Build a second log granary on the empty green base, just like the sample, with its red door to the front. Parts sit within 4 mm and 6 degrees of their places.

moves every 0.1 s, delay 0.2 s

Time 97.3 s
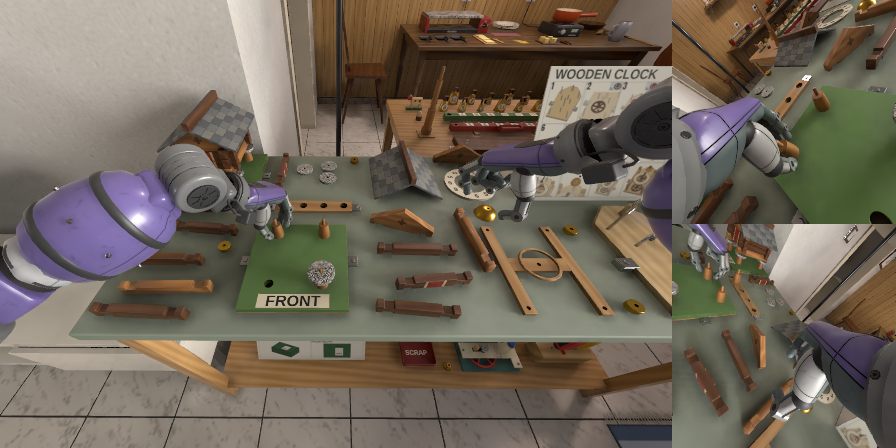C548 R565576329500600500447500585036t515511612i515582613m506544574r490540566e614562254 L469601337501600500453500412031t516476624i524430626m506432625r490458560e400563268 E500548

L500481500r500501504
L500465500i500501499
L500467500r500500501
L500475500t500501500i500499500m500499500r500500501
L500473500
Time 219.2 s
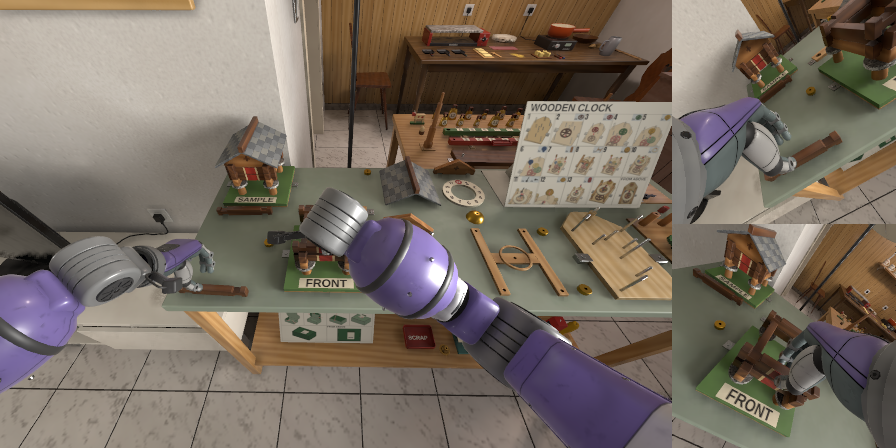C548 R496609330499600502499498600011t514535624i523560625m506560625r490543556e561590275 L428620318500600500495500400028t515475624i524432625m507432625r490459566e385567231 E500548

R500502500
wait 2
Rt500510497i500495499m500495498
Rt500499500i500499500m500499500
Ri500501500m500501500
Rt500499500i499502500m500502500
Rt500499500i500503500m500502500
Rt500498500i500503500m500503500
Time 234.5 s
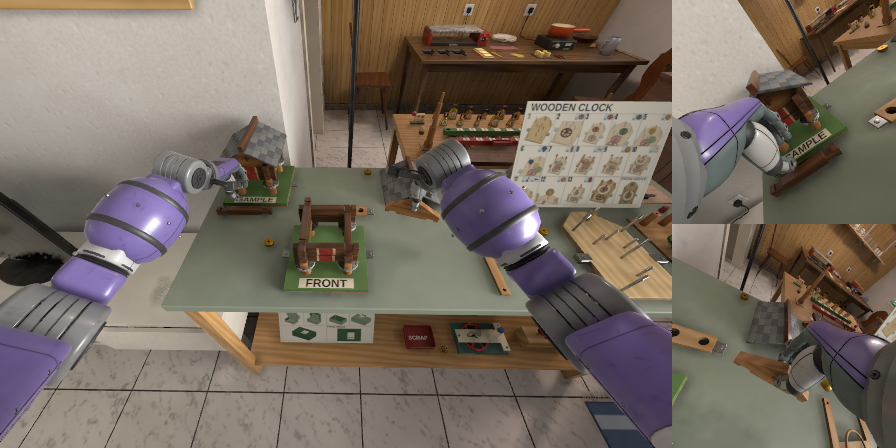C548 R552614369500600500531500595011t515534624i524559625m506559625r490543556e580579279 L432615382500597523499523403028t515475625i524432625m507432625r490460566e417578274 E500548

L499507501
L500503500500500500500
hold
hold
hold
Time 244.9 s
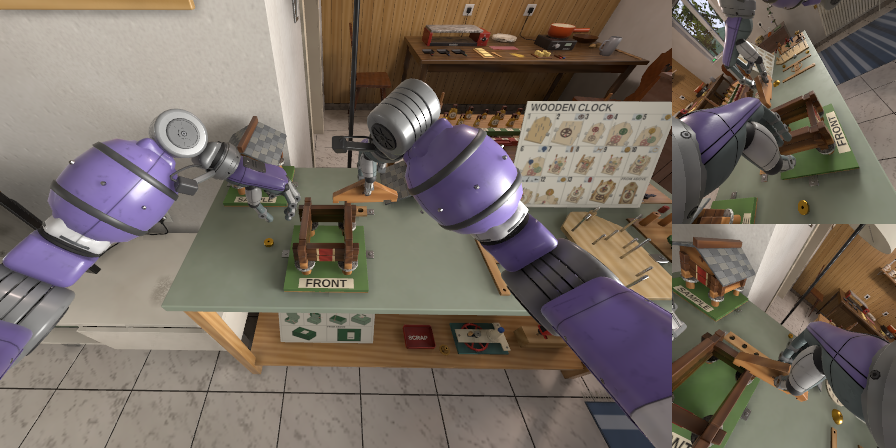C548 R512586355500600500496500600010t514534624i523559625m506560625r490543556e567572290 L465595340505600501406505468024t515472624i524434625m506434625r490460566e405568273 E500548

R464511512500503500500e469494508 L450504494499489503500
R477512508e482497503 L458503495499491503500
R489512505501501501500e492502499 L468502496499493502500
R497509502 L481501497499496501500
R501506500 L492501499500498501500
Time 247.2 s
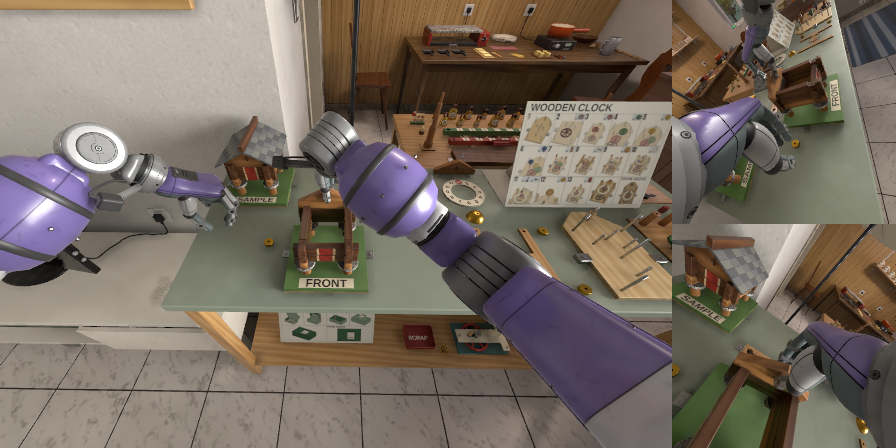C548 R496598361501600502502498600012t514533624i523559625m506560626r490543556e552573291 L439597337500600500414500449024t515472624i524434625m506434625r490460566e392564260 E500548

Rt500499500i500502500m500502500
Rt500498500i500503500m500503500
Rt500495500i500505500m500505500r500498504
Rt501497500r500499505
Rt501498500r500499505
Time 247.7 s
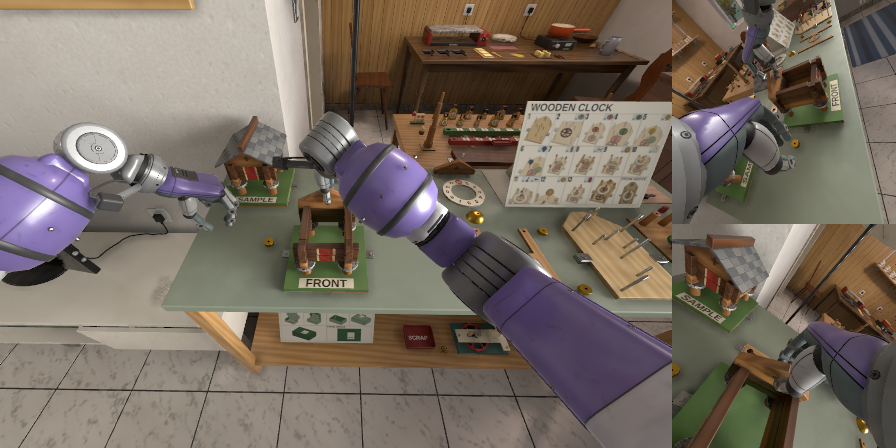C548 R496598361501600502502498600018t514530624i523563626m506563626r490543556e552573291 L439597337500600500414500449024t515472624i524434625m506434625r490460566e392564260 E500548

Rr500499506
R500492500 L500495500t500502500i500498501m500498500
R500478500r500499504 L500485500
R500471500 L500470500t500502500i500498500
R500476500 L500456500
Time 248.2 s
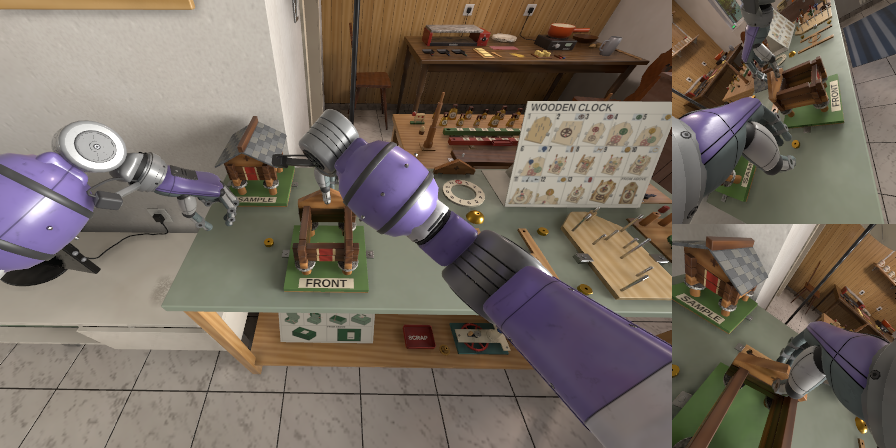C548 R496594361501600502502498600024t515527624i523566626m506567626r490540565e552571292 L439594337500600500414500449026t515474624i524432626m506432625r490460566e392563260 E500548

R500479500 L500454500
R500471500e500483509 L500462500
R500470500e504477511 L500478500
R500475500e507476511 L500490500
R500486500e506483507
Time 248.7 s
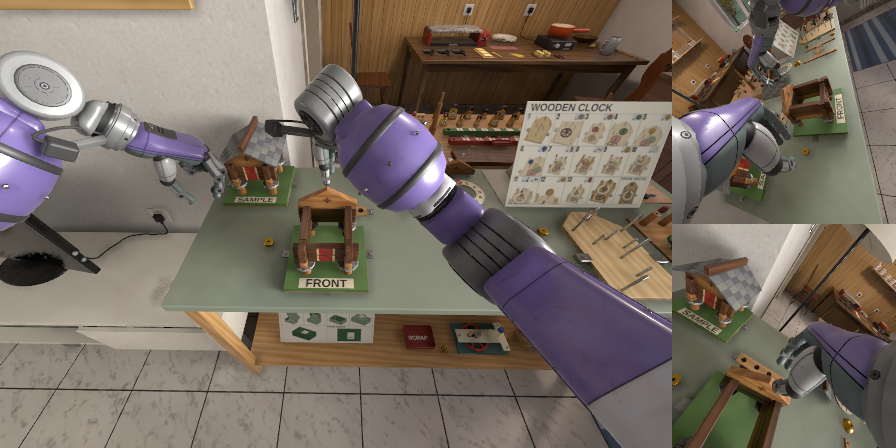C548 R496582361501600502502498600024t515527624i523566626m506567626r490540566e552566295 L439576337500600501414500449028t515475624i524432625m506432625r490460566e392557264 E500548

R500493500
R500498500
hold
hold
B501499499
B503496497
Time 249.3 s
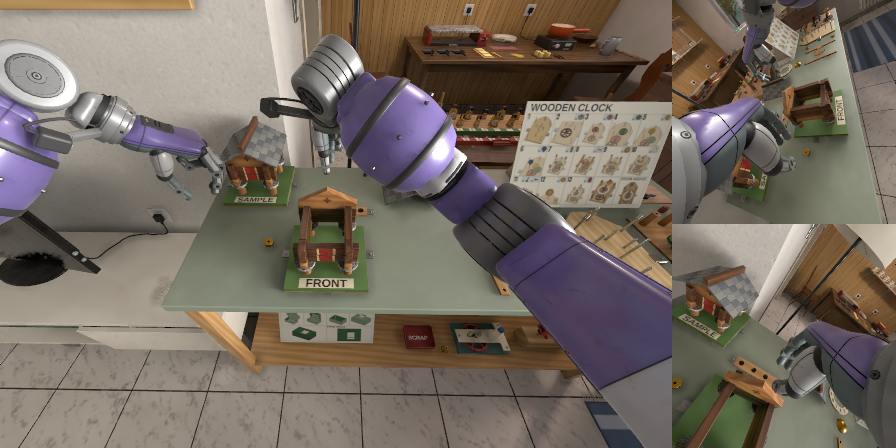C548 R496576361501600502502498600024t515527624i523566626m506567626r490540566e554559298 L439575337500600500414500449028t515475624i524432625m506432625r490460566e392556265 E500548

B506492494
B509488490
B512484486
B514480483
B517476481
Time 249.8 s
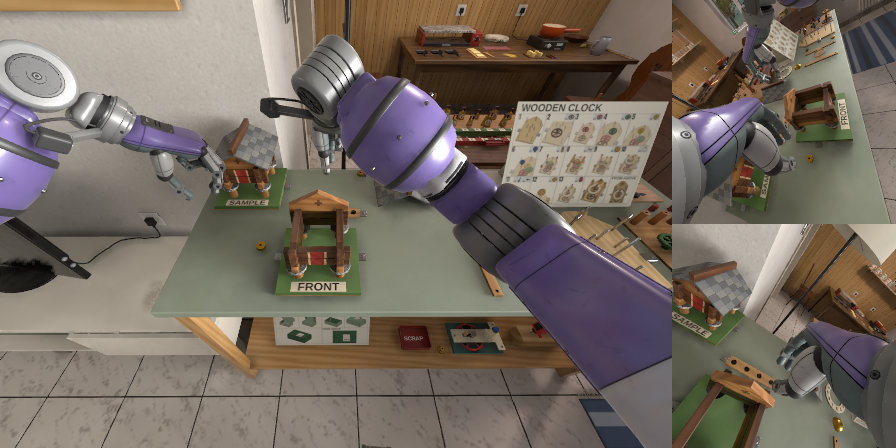C548 R496576361501600502502498600024t515527624i523566626m506567626r490540566e554559298 L439575337500600500414500449028t515475624i524432625m506432625r490460566e392556265 E500548

B520472478
B521470476
B523467473
B524465472
B526463470
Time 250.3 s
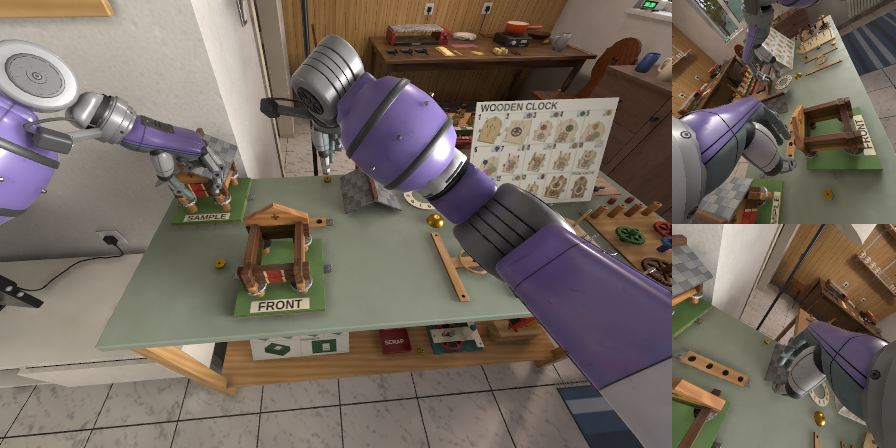C548 R496576361501600502502498600024t515527624i523566626m506567626r490540566e554559298 L439575337500600500414500449028t515475624i524432625m506432625r490460566e392556265 E500548

B527462469
B527461469
B528460468
B528460468
B528460467
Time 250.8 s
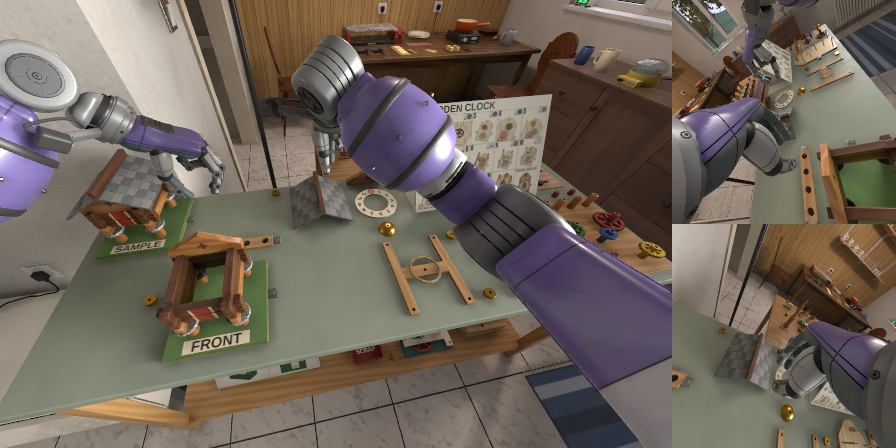C548 R496576361501600502502498600024t515527624i523566626m506567626r490540566e551559297 L439575337500600500414500449028t515475624i524432625m506432625r490460566e390556262 E500548

B527461468
B525463470
B524465472
B523468474
B521470476
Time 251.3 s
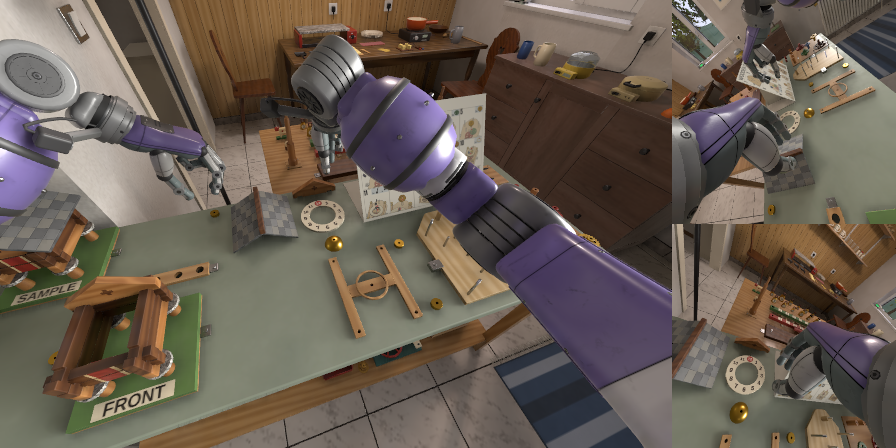C548 R496576361501600502502498600024t515527624i523566626m506567626r490540566e554559298 L439575337500600500414500449028t515475624i524432625m506432625r490460566e392556265 E500548

B519473478
B517476480
B515480483
B512483486
B509487490
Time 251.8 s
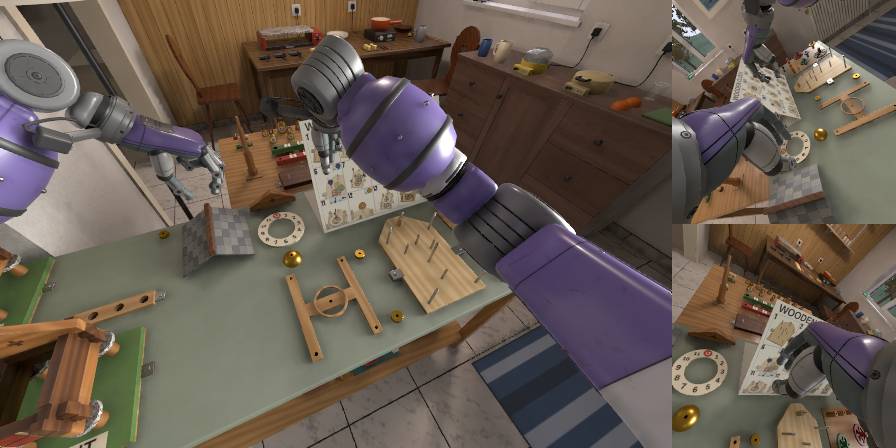C548 R496576361501600502502498600024t515527624i523566626m506567626r490540566e553559298 L439575337499600500414500449028t515475624i524432625m506432625r490460566e392556265 E500548

B506492493
B503496497
hold
hold
hold
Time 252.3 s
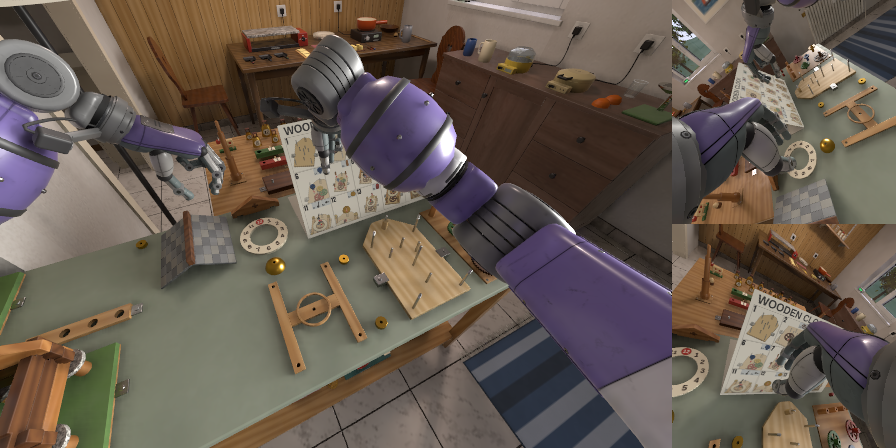C548 R496576361501600502502498600024t515527624i523566626m506567626r490540566e553559298 L439575337500600500414500449028t515475624i524432625m506432625r490460566e392556265 E500548

hold
L500503504500497500500
L500506509500492500500
L501511516500487500500
L501514521500483500500
L501516523500481500500
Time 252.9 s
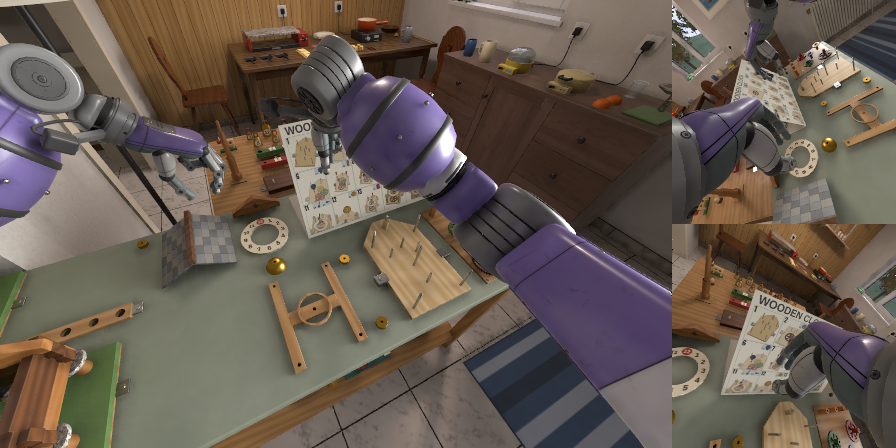C548 R496576361501600502502498600024t515527624i523566626m506567626r490540566e554559298 L439576338500600500417500445028t515475624i524432625m506432625r490460566e392556265 E500548

L500516523501481500500
L500517524501480500500
L500516524500480500500
L501516524500481500500
L501516524501481500500
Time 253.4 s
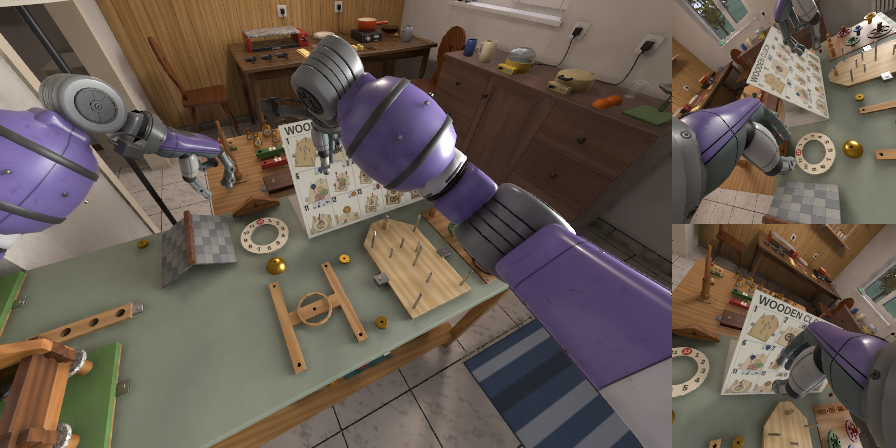C548 R496576361501600502502498600024t515527624i523566626m506567626r490540566e554559298 L439584350500600500440500420028t515475624i524432625m506432625r490460566e396560268 E500548

L500516523501480501500
L500516524501480501500
L501516524501480500500
L501517524500480500500
L501517524500480500500
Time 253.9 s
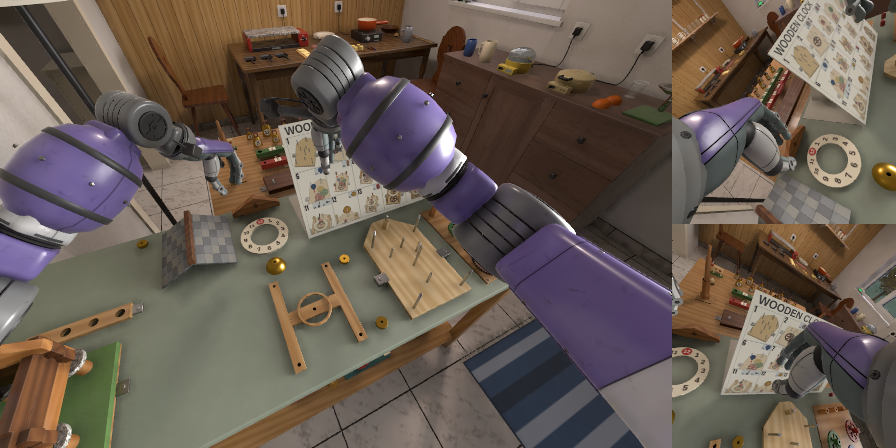C548 R496576361501600502502498600024t515527624i523566626m506567626r490540566e554559298 L439593364500600500475500403028t515475624i524432625m506432625r490460566e405565276 E500548

L501515524501480501500
L501516524501480501500
L501517524501480501500
L500516524501480500500
L500516523500481500500
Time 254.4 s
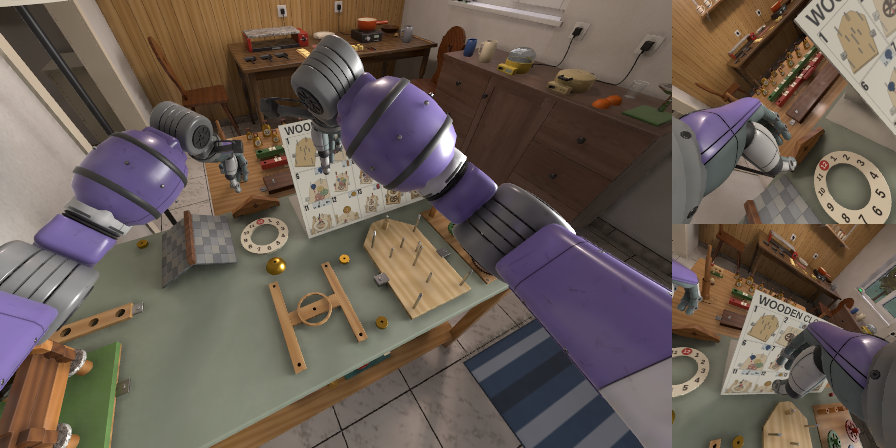C548 R496576361501600502502498600024t515527624i523566626m506567626r490540566e554559298 L439601376500600500508500400028t515475624i524432625m506432625r490460566e415566282 E500548

L500518520500483501500
L501520516501486501500
L501518509501492501500
L500514504
L499507501
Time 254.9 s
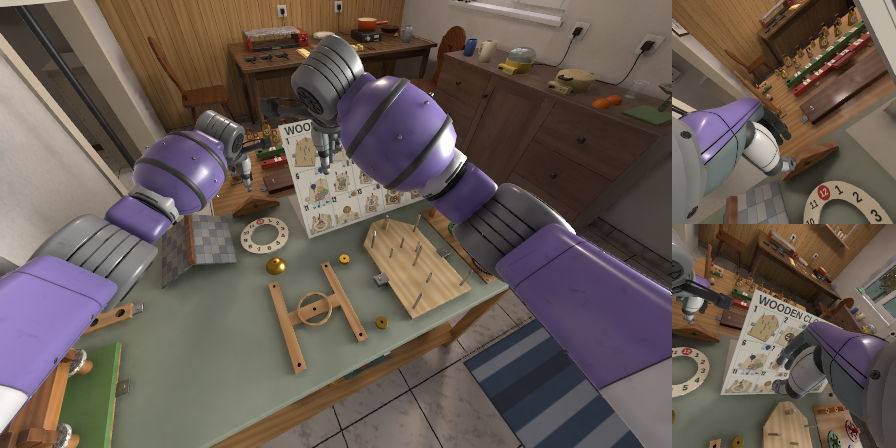C548 R496576361501600502502498600024t515527624i523566626m506567626r490540566e554559298 L439612387500600500540500408028t515475624i524432625m506432625r490460566e432565291 E500548

L499503500
hold
hold
L500507499
L499514499
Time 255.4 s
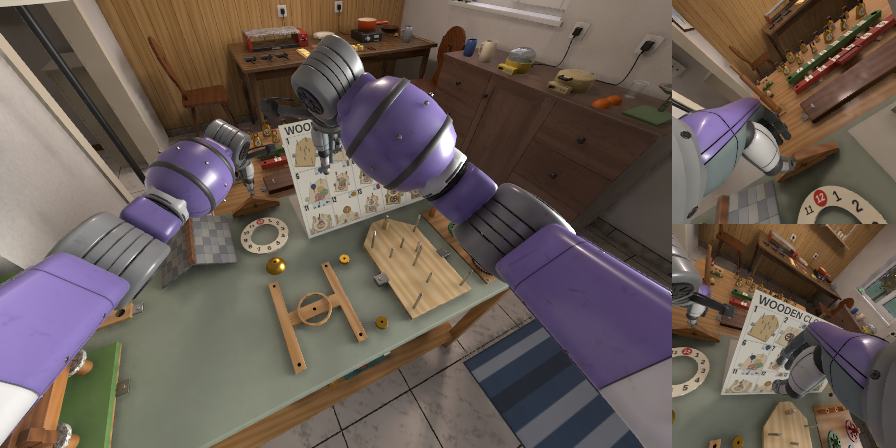C548 R496576361501600502502498600024t515527624i523566626m506567626r490540566e554559298 L439615388500600500541500409028t515475624i524432625m506432625r490460566e433565291 E500548

L499519499500501500500
L499520499
L500519499
L500517500t500497500i500502500m500503500
L500514500t500495500i500504500m500505500
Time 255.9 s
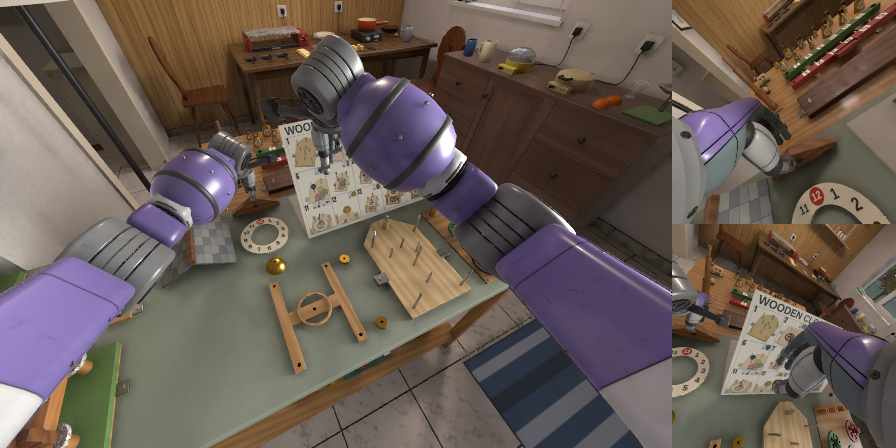C548 R496576361501600502502498600024t515527624i523566626m506567626r490540566e554559298 L439623387500600500540500408028t515475624i524432625m506432625r490460566e435567291 E500548

L500511500t500495500i500504500m500505500
L501506500t500496500i500504500m500505500
Lt500496500i500504500m500505500
L500500500t500496500i500504500m500506500
Lt500496500i500504500m500501499
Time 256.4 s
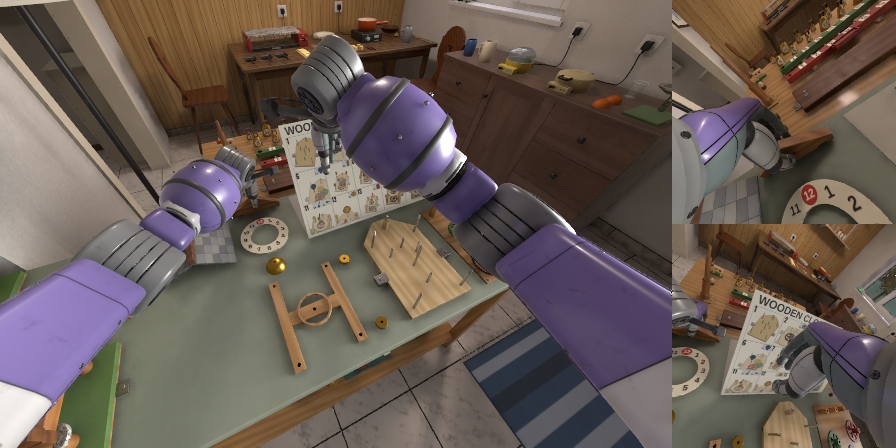C548 R496576361501600502502498600024t515527624i523566626m506567626r490540566e554559298 L439628387500600500540500408017t515469624i524437625m506438626r490460566e437568291 E500548

Lt500501500i500505500m500500499
Lt500498499i500501500m500503499
Lt501489497i499503499m500507498r500500499
Lt502480493i498507497m499510496r500500497
Lt502475491i498510496m499512495
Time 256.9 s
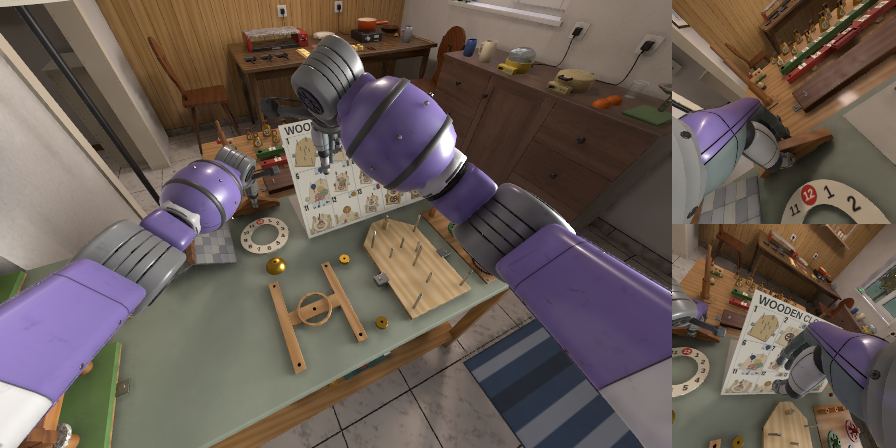C548 R496576361501600502502498600024t515527624i523566626m506567626r490540566e554559298 L439628387500600500540500408014t515469625i524440626m506440625r490460566e437568291 E500548

L500499500t502477491r500500497
L500496500t502478492r500500497
L500491500
L500479500m499512494r500500497
L500469500e487492500
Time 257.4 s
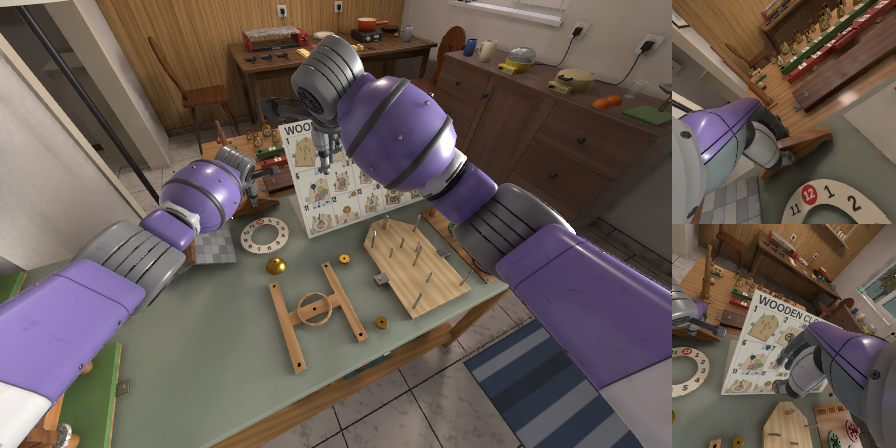C548 R496576361501600502502498600024t515527624i523566626m506567626r490540566e554559298 L439627387499600500540500408011t515466624i523440625m506441626r490460561e436568291 E500548

L500469500r500499497e488491501
L500476500
L500487500
Lr500499499
hold
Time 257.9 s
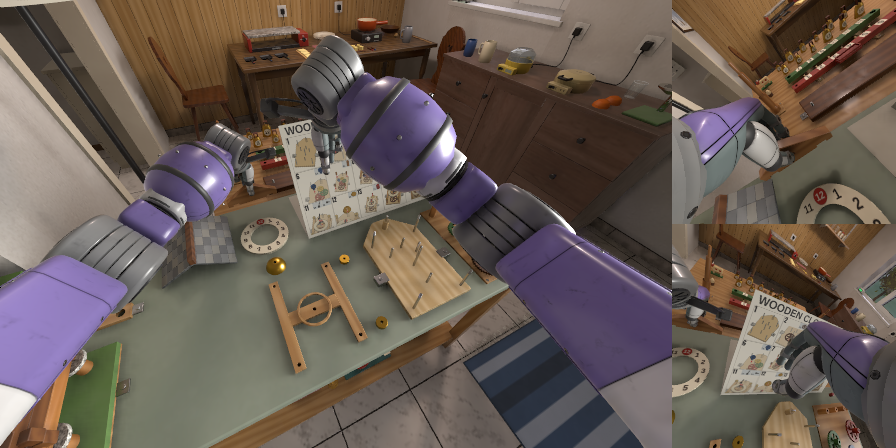C548 R496576361501600502502498600024t515527624i523566626m506567626r490540566e554559298 L439615387499600500540500408011t515466624i523440625m505441625r490459558e431565291 E500548

hold
L500491500t501478491r499499499
L500480500
L500465500
L500457500
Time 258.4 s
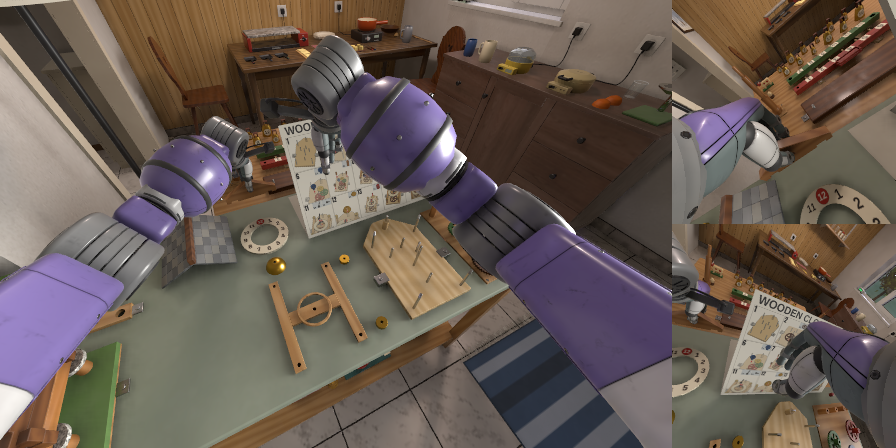C548 R496576361501600502502498600024t515527624i523566626m506567626r490540566e554559298 L439611387500600500540500408011t515466624i523440625m505441625r490458556e431565291 E500548

L500452500
L500452500
L500461500
L500474500
L500486500
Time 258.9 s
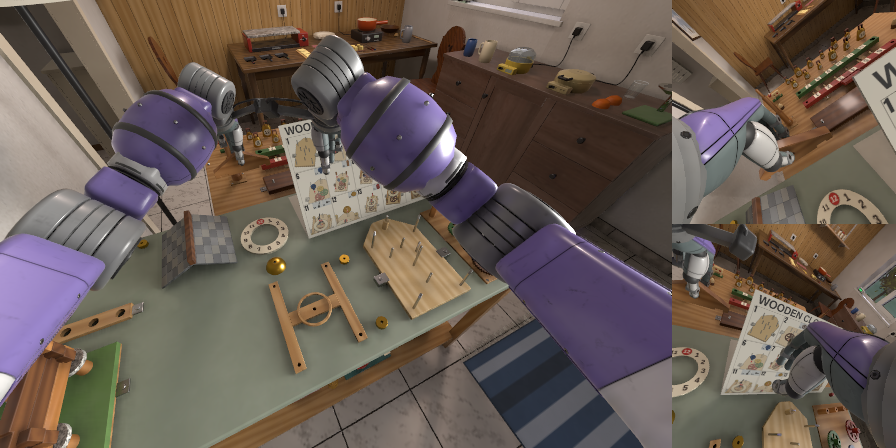C548 R496576361501600502502498600024t515527624i523566626m506567626r490540566e554559298 L439588387500600501540501408011t515466624i523440625m505441625r489457556e428558293 E500548

hold
Lt500479492
hold
hold
B500500504
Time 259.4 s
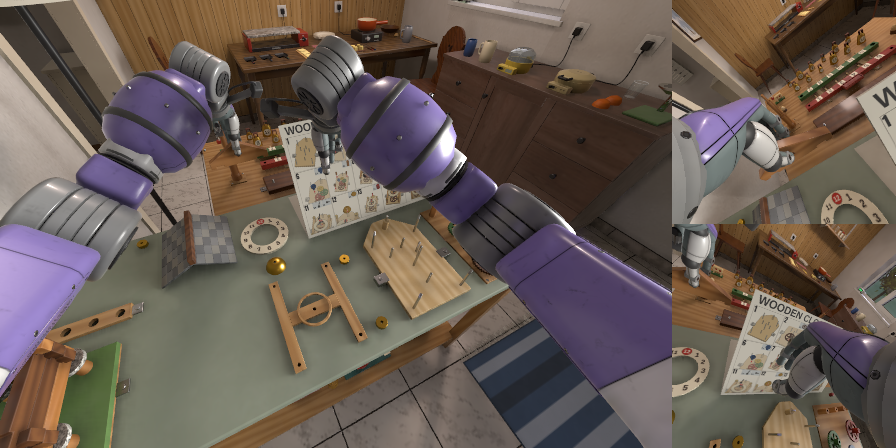C548 R496576361501600502502498600024t515527624i523566626m506567626r490540566e554559298 L439584387500600500540500408011t515466624i523440625m505441625r489457556e428554294 E500548

B499500511
B499500520
B499500528
B499500537
B498500543
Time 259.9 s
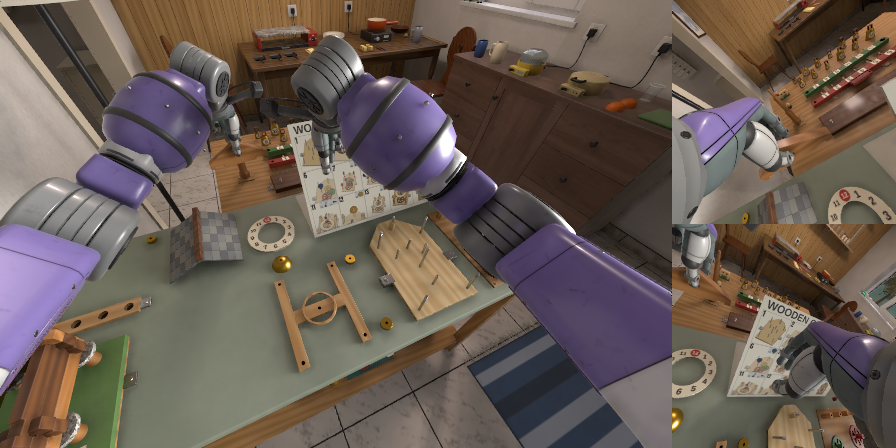C548 R496576361501600502502498600024t515527624i523566626m506567626r490540566e554559298 L439584387500600500540500408011t515466624i523441625m505441625r489457556e428554295 E500548

B498500551
B498500557
B498500563
B497500568
B497500574
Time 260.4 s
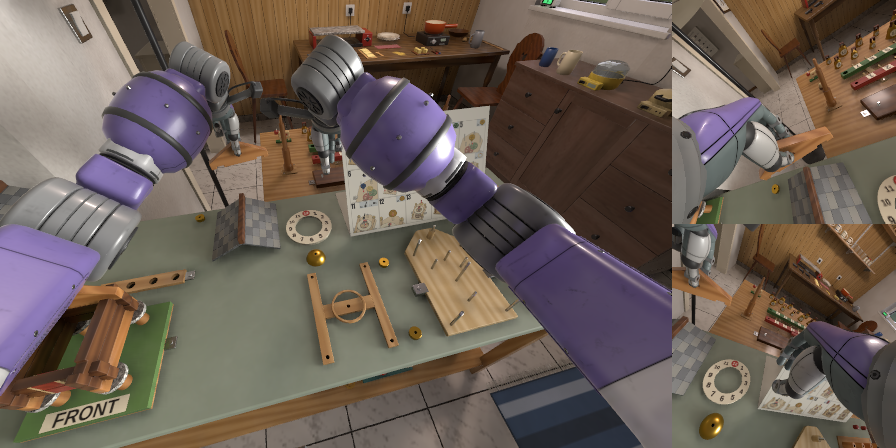C548 R496576361501600502502498600024t515527624i523566626m506567626r490540566e554559298 L439584387500600500540500408011t515466624i523441625m505441625r489457556e428554294 E500548

B497499578
B497499582
B497500584
B497500584
B497500584
